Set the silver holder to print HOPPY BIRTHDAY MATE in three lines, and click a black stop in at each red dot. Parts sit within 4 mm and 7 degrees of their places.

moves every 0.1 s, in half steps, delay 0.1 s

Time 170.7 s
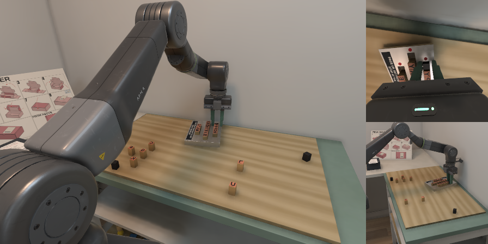C525 R534605459500600500598500480025e488505389

hold
R495498497
hold
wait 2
R499490498
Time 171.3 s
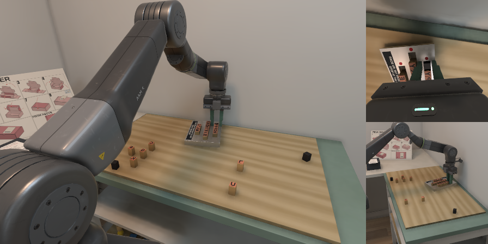C525 R533605458500600500598500480025e488504389

R497480497
R489470493
R478464484
R452466467
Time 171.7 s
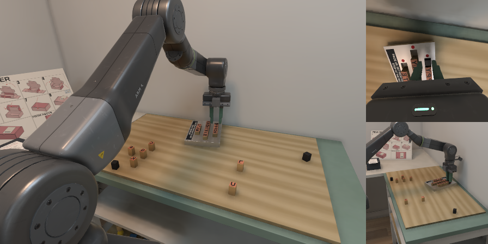C525 R532600458500600500598500480025e487502388

R423474446500502500500
R402486434
R394494428500502500500
R393498424
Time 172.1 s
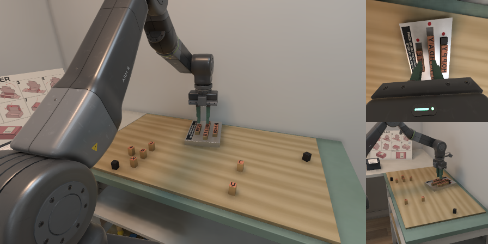C525 R515596446500600500598500479025e478487380

R393498424498502501500
R393500424498504501500
R393500424
R393498424500502500500
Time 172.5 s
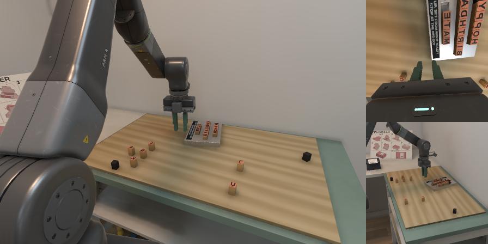C525 R492596430500600500597500477025e466474371

R393498424
R394498426501502502500
R394500426499502502500
R396500427498504501500
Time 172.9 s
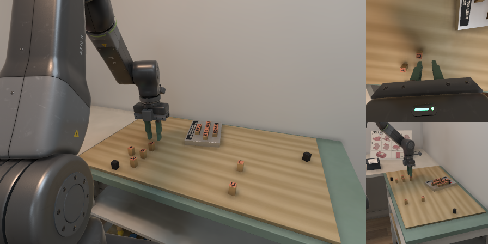C525 R469596414500600501597500475025e453465361

R400500428
R411500435
R425504446501502502500
R444512461
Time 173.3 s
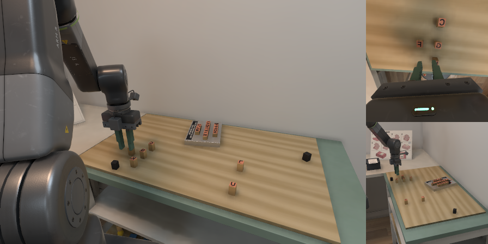C525 R448596400501600500596499474025e442460352

R462518472
R478514484
R489508493
hold
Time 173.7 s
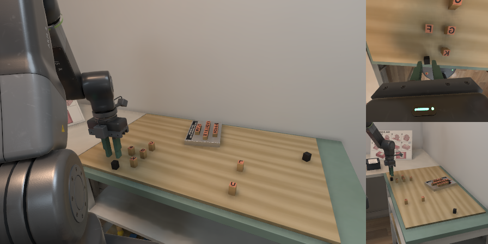C525 R441599394500600500596500473025e437459350

hold
hold
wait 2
R504500499
hold
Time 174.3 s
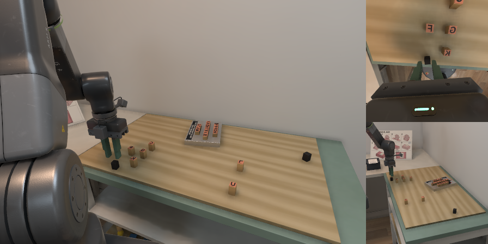C525 R441600395500600500596500473025e437460350

hold
R501498498
hold
R501500498
R500506500
R500514500
R500522500
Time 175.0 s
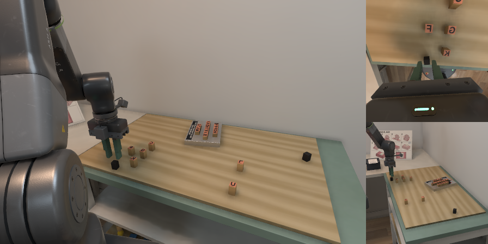C525 R441600395500600500596500473025e437460351

R499526498
R499522498
R501514498
hold
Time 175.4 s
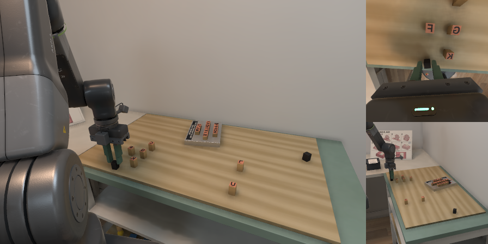C525 R441605395500600500596500473025e435463356

hold
R501498498500500500475
hold
R500500500
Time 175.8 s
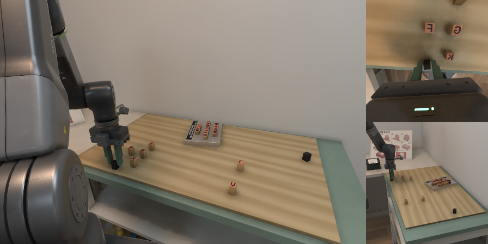C525 R441606395500600500596500473025e435463356

hold
hold
hold
R499488498
R502476499
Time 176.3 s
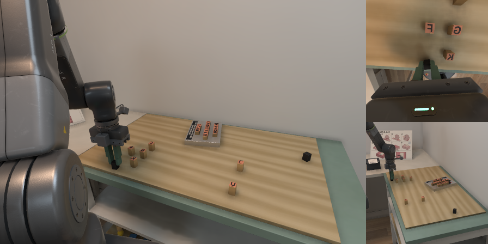C525 R441606395500600500596500473017e435463356

R504460501
R512452507
R534452527500498500500
R559460549
